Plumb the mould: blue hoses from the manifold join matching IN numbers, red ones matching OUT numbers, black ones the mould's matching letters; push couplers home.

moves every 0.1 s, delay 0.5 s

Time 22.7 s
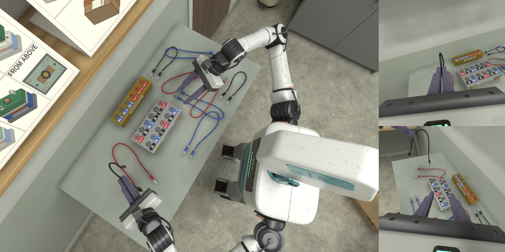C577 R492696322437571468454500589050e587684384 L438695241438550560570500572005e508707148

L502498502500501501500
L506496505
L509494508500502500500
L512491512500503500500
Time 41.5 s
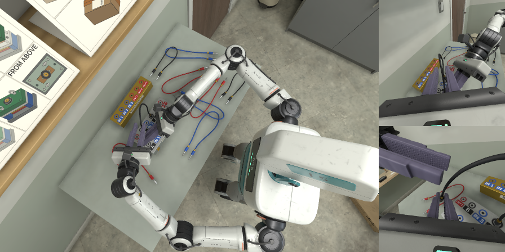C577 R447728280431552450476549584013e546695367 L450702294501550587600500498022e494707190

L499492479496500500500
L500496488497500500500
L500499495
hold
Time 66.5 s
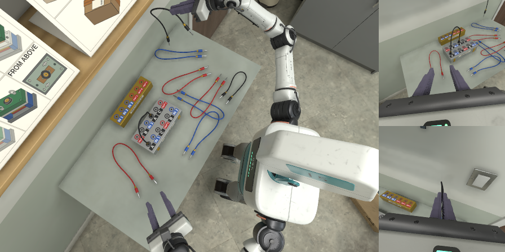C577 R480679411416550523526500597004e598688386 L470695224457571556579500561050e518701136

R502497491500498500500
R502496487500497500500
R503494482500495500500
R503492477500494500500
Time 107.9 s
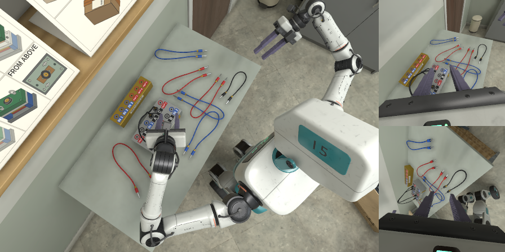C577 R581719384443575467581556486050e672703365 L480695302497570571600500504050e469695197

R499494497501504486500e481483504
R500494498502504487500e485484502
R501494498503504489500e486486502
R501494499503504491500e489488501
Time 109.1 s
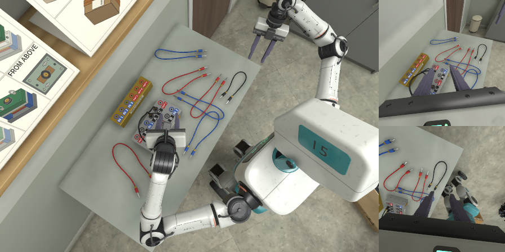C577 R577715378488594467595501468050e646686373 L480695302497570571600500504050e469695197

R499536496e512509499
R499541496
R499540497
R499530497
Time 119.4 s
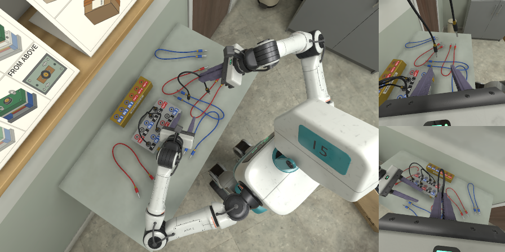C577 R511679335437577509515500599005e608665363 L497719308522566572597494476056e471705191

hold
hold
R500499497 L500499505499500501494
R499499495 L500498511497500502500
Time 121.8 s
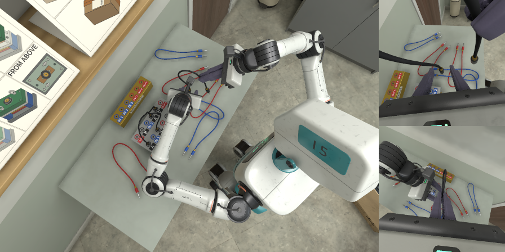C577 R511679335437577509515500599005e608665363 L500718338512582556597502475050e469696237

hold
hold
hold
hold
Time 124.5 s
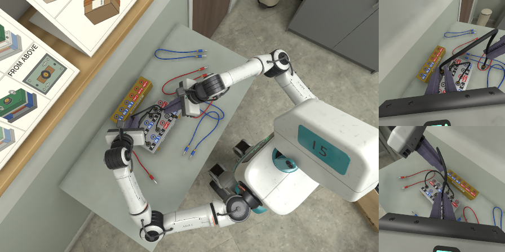C577 R476701309436577493489500599005e580675349 L442707303495573568600501506013e468700199

R497502498 L501521500
L501512500
R500500500 L500505500
R500500500500499500500 L500501500
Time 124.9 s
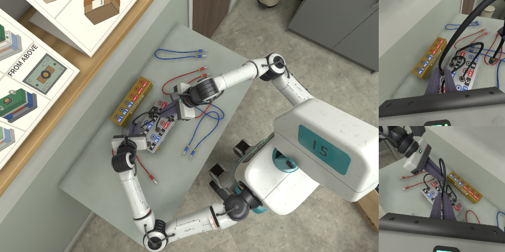C577 R471705306437577490485500599005e577677346 L439730302495572569600501507013e471705190

hold
hold
hold
hold
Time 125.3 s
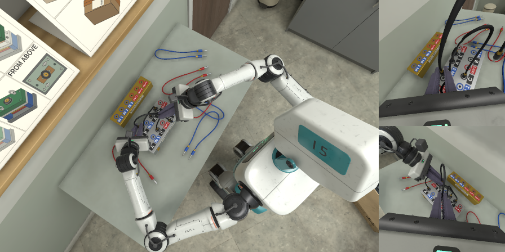C577 R470705305437577490485500599005e576677345 L440738302495572569600501507013e472707188

hold
L501499499
hold
hold
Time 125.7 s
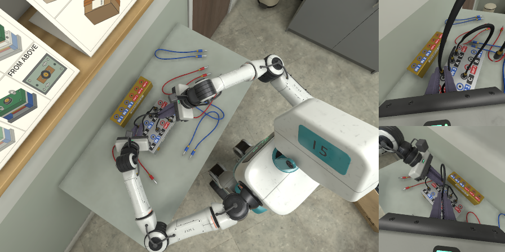C577 R470705305437577490484500599005e576677345 L440738302495573569600501507013e472707188

hold
L499505499
L498510499500500499500
L498513500
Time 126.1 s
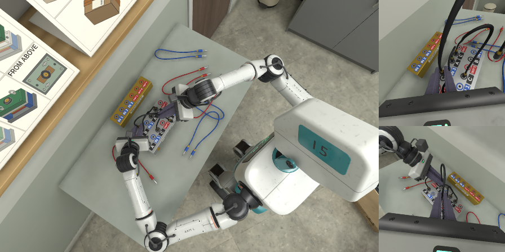C577 R470705305437577490484500599005e576677345 L440738302495573569600501507013e472707188

L499513501
L500511502
L500509501
L500506500
L500503500
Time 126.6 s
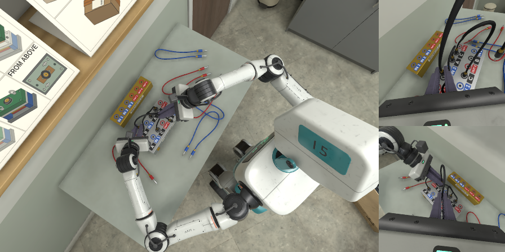C577 R470705305437577490484500599005e576677345 L439739301495573569600501507013e472707188

hold
hold
L501507499499500500500
L501515498498500500500
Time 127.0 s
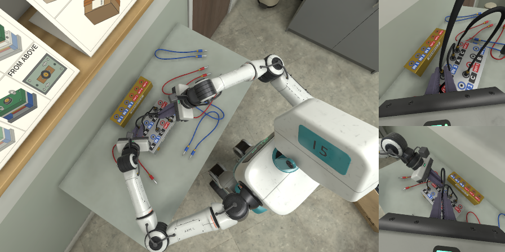C577 R470705305437577490484500599005e576677345 L439745302495573569600500507013e472709188

L501523497497500499500
L501531497495501498500
L501534496494501497500
R498501501 L501539495493500497500
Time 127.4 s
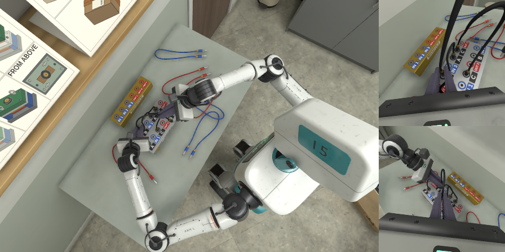C577 R470705305437577490484500599005e576677345 L439745302495573569600500507013e472709188

L501532495
L501531495
hold
hold
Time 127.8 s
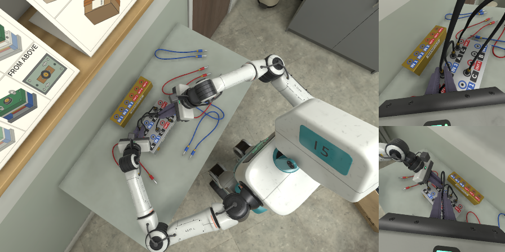C577 R470705305437577490484500599005e576677345 L439748302495573569600500507013e473710188

L501514497497500499500
L500500499500500500500
L500497500501500500500
R500498499500500501500
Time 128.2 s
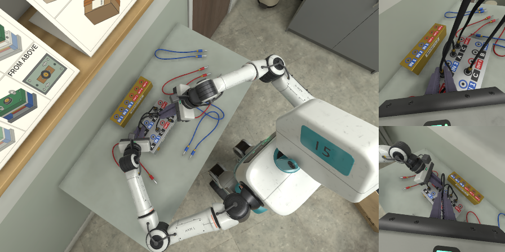C577 R471705305437577490484500599005e576677345 L439751302496573568600500507013e472710188

hold
hold
hold
L500497499501499501512
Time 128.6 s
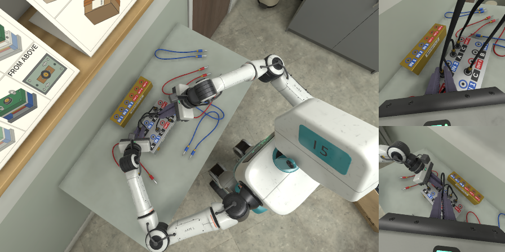C577 R470706305437577490484500599005e576677345 L439751302496573569600500507013e473710187

hold
R501500500
hold
hold
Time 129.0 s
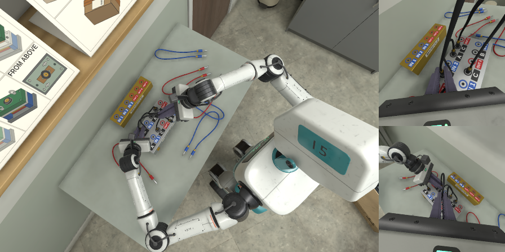C577 R470705305436576490484500599005e576677345 L439751302496573569600500507013e473710187

hold
L501501499
L501497497
L501490492
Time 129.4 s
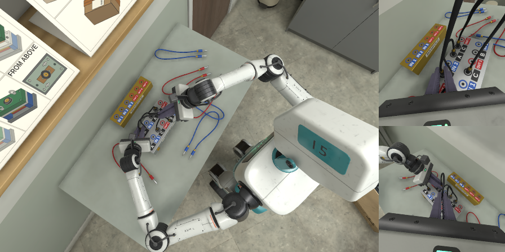C577 R470705305436577490484500599005e576677345 L439751302495573569600500507013e473710187

L502482485
L502474480
L502465478
L502459477
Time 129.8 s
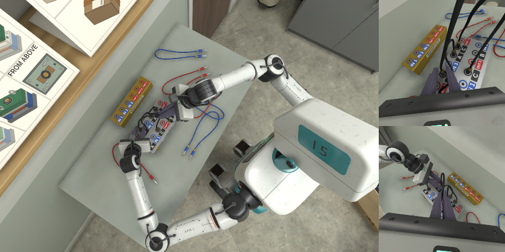C577 R470705305436577490484500599005e576677345 L439750301494572569600501507025e473710187

L502454478
L505455482499500498523
L512460488500499496500
L522468494501498494500
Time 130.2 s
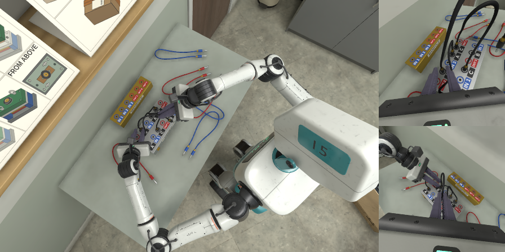C577 R470705305436577490484500599005e576677345 L439742296494572569600501508025e475707182

L534479499501497492500
L543491504501496489500
L547504506501495487500
L549514507502495487500
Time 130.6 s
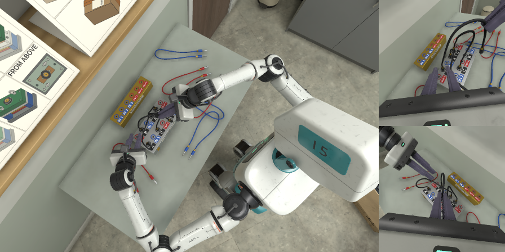C577 R470705305436576490484500599005e576677345 L441723286495572569600500508025e477702178

L549521506502495487500
L547523506502495487500
L541522505502496489500
L533519504501497491500
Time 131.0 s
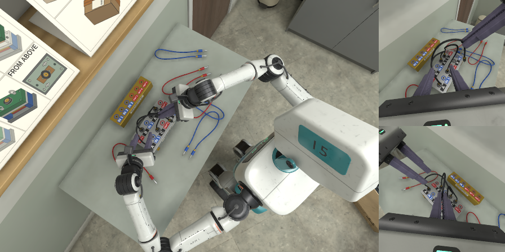C577 R470705305436577490484500599005e576677345 L455713286500571570598488513048e478700176

L523513503500498493500
L513506502500499496500
L505503500
hold
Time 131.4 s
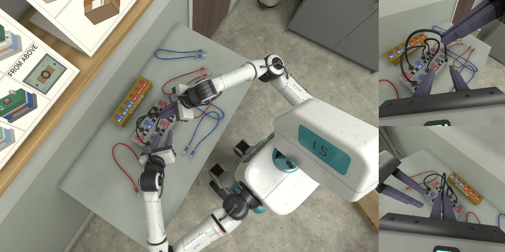C577 R470705305436577490484500599005e576677345 L476721289507569572593469520048e482699170

L500500500
hold
hold
L495500506500500502488
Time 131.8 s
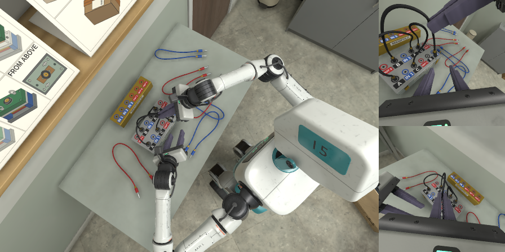C577 R470705305436577490484500599005e576677345 L486727290511567573588459523048e484698168

L490501512499500504500
L485501520498500505500e481510527
L483502527497500506500e478510535
L486502528498500505500
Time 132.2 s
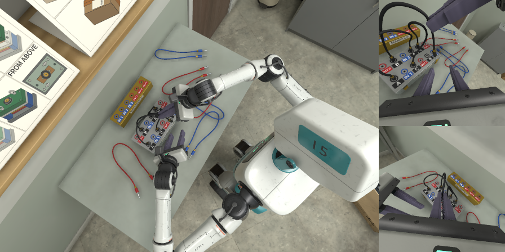C577 R470705305436576490484500599005e576677345 L487727290512567573588459523048e484698167

L491501525
L495500517
L497500510
L499500505
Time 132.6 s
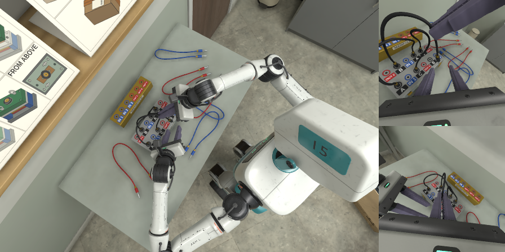C577 R470705305436577490484500599005e576677345 L482728297508569572591465524037e479701174

hold
hold
L500500500500500500464
hold
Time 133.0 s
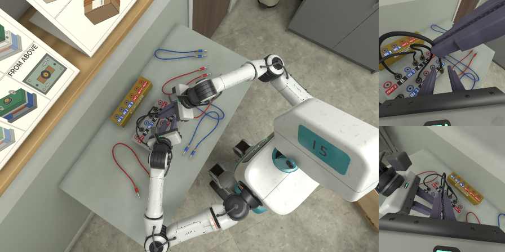C577 R470705305436577490484500599005e576677345 L478728306506570571592468524036e472704187

hold
hold
hold
hold
hold
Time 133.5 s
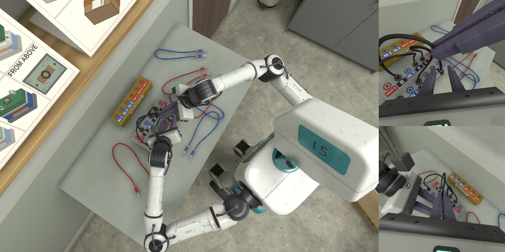C577 R470705305436576490484500599005e576677345 L478728307506570571592468524036e472705188

hold
R500500500500500500517
hold
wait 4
R501498500
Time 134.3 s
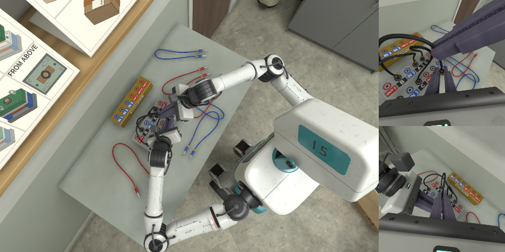C577 R470705305436577490484500599005e576677345 L478728307506570571592468524013e472705188

R504495501
R509491501
R515486502
R522482503
R529482505
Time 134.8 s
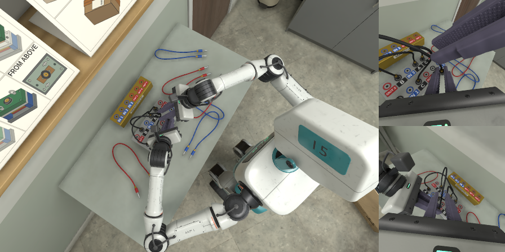C577 R470705305436577490484500599022e576677345 L478728307506570571592468524013e472705188

R528486504
R520491503
R511495502
R504498501
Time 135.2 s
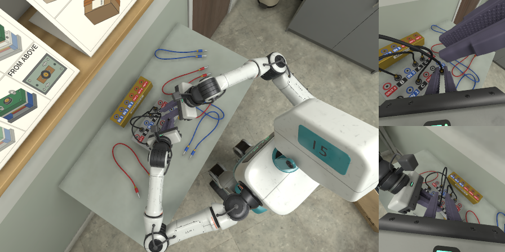C577 R473701305436576490484500599022e578675347 L478728307506570571592468524013e472705188

hold
R500500499
hold
R502500502500500500528 L500500500500499501500
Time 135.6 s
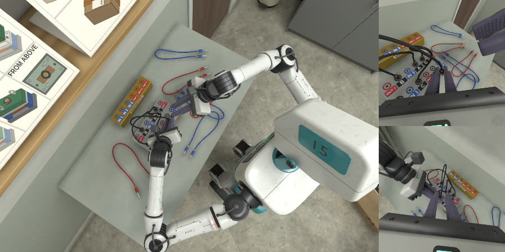C577 R484695307436576490484500599022e585672352 L478728307506570571592468524013e472705188

R506500506500501500500 L499500501500498501500
R514500512500502500500 L498500503499496502500
R522500520500503501500 L498500506498494504500
R530501527500504501500 L497500508498491505500
